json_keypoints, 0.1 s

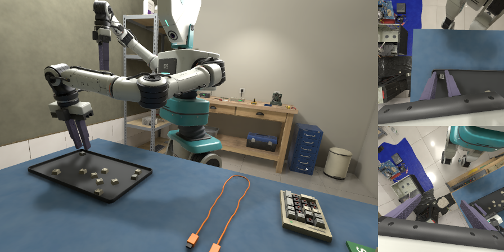R 395 -180 325, 0 0 -100, 0 100 0, 128. L 514 107 40, -20 -15 -97, -72 69 4, 26. Camera 536 881 316, -51 -83 -25, -86 51 8
{"right": {"points": [394.6, -179.9, 444.8, 394.7, -253.7, 324.7, 394.7, -105.7, 324.9]}, "left": {"points": [538.2, 124.8, 156.0, 497.5, 122.7, 40.7, 530.8, 91.0, 38.8]}}

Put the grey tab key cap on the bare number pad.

{"right": {"points": [394.4, -180.2, 444.7, 394.5, -254.1, 324.6, 394.5, -106.1, 324.8]}, "left": {"points": [525.8, 117.1, 159.9, 500.6, 125.1, 40.6, 539.2, 100.2, 39.6]}}
